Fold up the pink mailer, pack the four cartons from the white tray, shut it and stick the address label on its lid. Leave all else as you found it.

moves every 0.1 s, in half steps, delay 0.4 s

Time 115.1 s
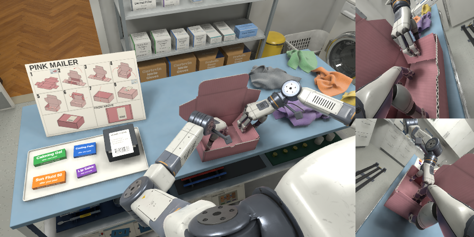C547 R574694417479598498406479475024t515531623i524570625m506571624r490541561l478539557e662642370 L541702409502600504436504423096t516510623i524394624m506401627r490460566l479461559e481653321

R517552486493502485500i499495500m500497500 L490552480m500498501
R514556489493500485500 L491552485m501500501
R514558492494500482500t501503499i499495499m500497499 Lt502507498m501501502
R514560492495500481500t501505499i500494499m500496499 Lt503508498m502501502
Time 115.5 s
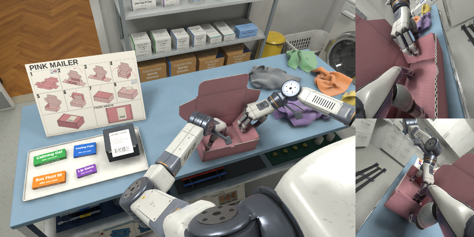C547 R574694417479598498405479476024t515531623i524570625m506570625r490542561l478539557e662642370 L541703408502600504436504423096t515511623i524394624m506399626r490460566l479461559e480653320

R513560490495500481500t501506499m500496499l501500499 Lt504509497m502501502
R513562490494500479500t501506499i499495499r500498504 Lt505510497
R511564489493500478500t501508498i499495499m500497499 Lm502501502
R511566489493500478500t501510497i499495499m500497499 Lt505509497m503501502
